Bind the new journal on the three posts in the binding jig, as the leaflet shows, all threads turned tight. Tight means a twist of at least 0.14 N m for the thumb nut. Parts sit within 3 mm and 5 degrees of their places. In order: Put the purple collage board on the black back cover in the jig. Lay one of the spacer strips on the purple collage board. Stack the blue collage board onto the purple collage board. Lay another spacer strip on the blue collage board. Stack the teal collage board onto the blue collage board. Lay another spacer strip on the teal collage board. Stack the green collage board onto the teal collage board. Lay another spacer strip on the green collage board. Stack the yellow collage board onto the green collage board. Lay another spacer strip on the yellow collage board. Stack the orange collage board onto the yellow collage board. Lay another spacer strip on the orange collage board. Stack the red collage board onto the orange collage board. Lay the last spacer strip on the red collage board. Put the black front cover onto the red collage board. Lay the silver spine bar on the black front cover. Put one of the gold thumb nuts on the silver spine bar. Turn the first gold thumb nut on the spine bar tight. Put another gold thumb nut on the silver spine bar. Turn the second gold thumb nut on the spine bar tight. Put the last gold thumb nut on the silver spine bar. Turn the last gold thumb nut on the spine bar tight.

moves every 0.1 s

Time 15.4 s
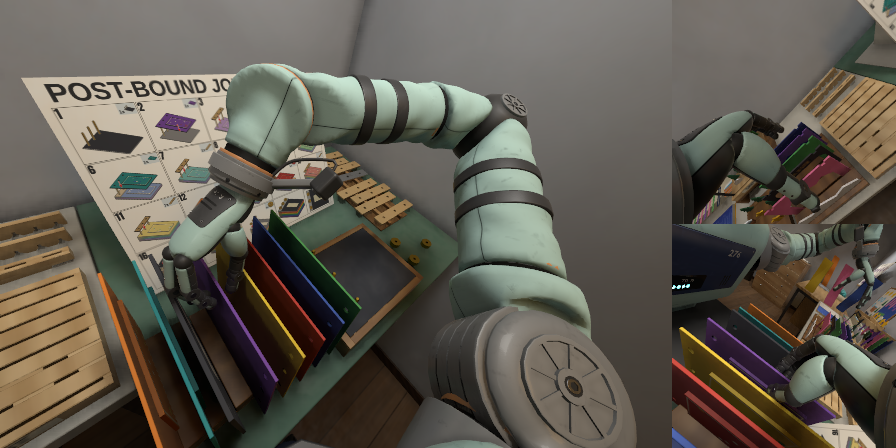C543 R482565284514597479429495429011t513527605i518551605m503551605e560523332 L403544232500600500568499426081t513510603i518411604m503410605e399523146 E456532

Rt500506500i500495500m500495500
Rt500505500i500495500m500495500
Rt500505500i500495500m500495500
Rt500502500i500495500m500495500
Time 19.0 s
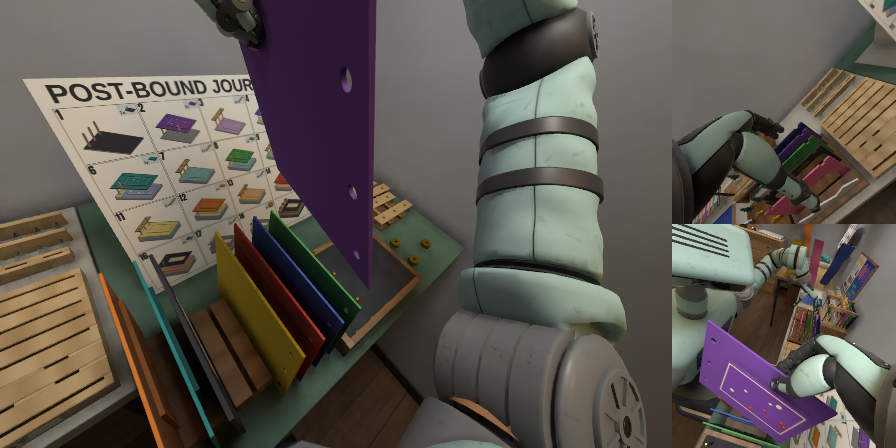C543 R491506297539587469416520450000t513536604i518545605m503545605e554502322 L403544232500600500568499426081t513510603i518411604m503410605e399523146 E456532

R516511523500511486500
R517517523500511485500
R517521523499511485500
R518524522499511486500
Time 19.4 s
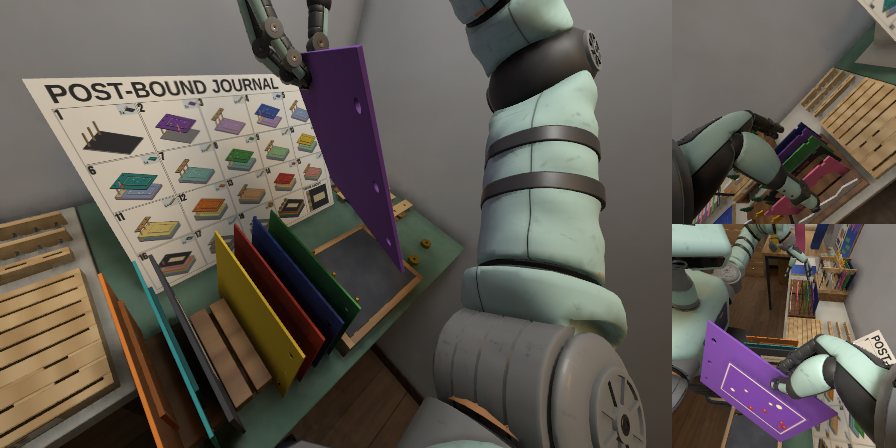C543 R498514307551576460415538464000t513536604i518545605m503545605e559505323 L403544232500600500568499426081t513510603i518411604m503410605e399523146 E456532

R518527521500511486500
R518529520500511485500
R518529520500511485500
R518531519500510486500
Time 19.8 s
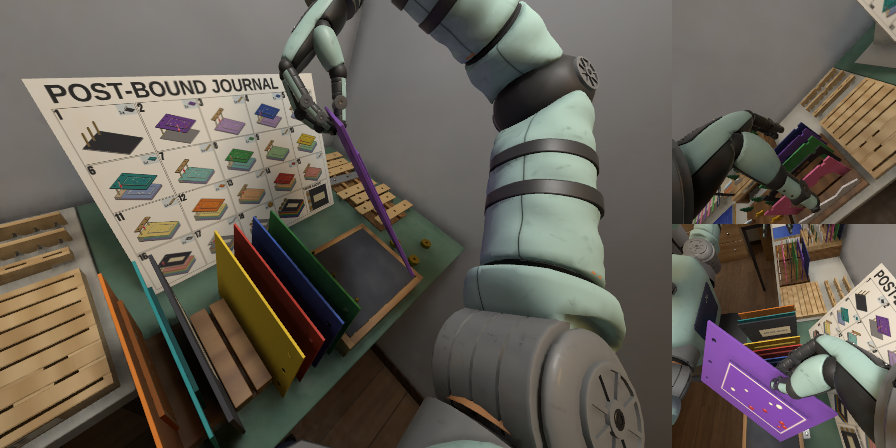C543 R506527316559563450420556478000t513536604i518546605m503545605e565510325 L403544232500600500568499426081t513510603i518411604m503410605e399523146 E456532

R518532518499510486500
R519531518499511486500
R519531517500511486500
R518531515500511486500
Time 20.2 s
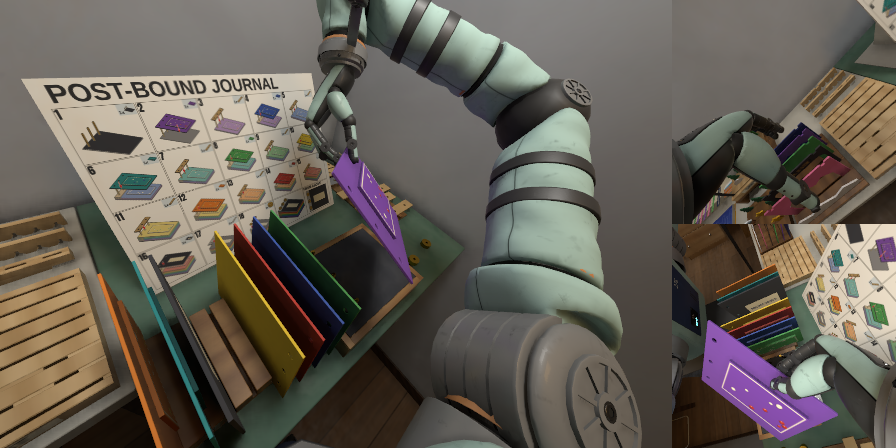C543 R514541324561549438432572489000t513536604i518546605m503545605e570515326 L403544232500600500568499426081t513510603i518411604m503410605e399523146 E456532

R517530514500511486500
R517529514499510486500
R517528513499510486500e500505502
R517527511500511486500e500504502
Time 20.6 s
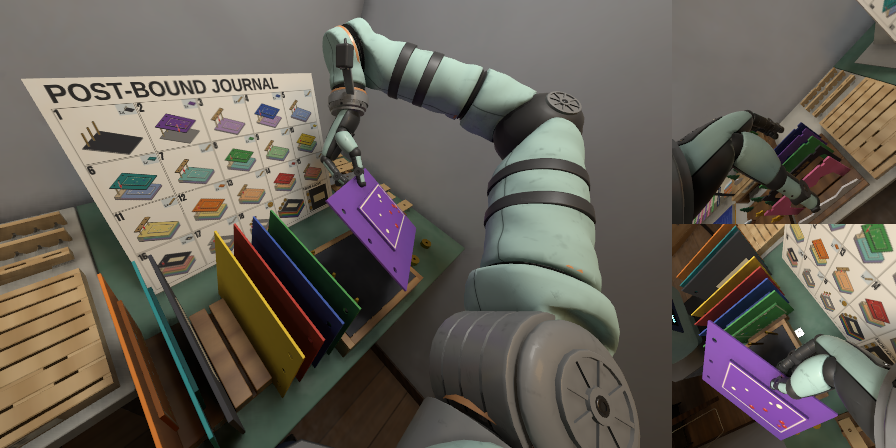C543 R522554330559535427448585498000t513536604i518546605m503545605e572518326 L403544232500600500568499426081t513510603i518411604m503410605e399523146 E456532

R517525510500511486500
R516523508500511486500
R514521507500511486500
R511516505499510486500
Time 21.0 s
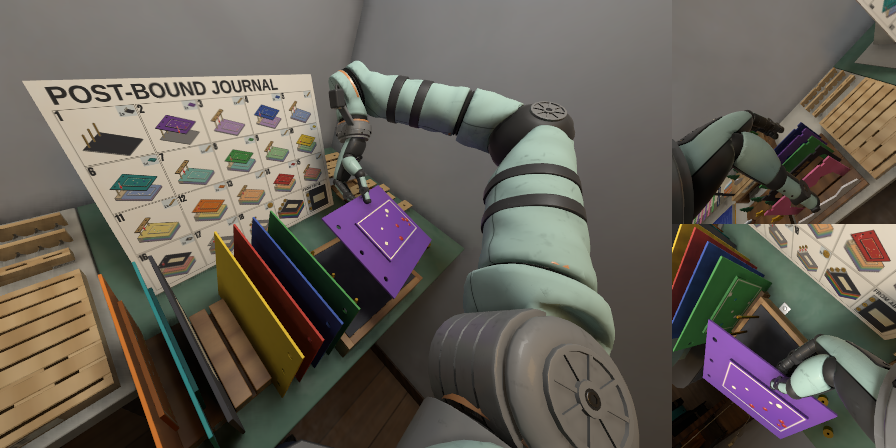C543 R528564334552521417468595504000t513535604i518546605m503545605e573522327 L403544232500600500568499426081t513510603i518411604m503410605e399523146 E456532

R509512503499509487500
R505507501500508490500
R503503500500505493500
R501500499500502496500
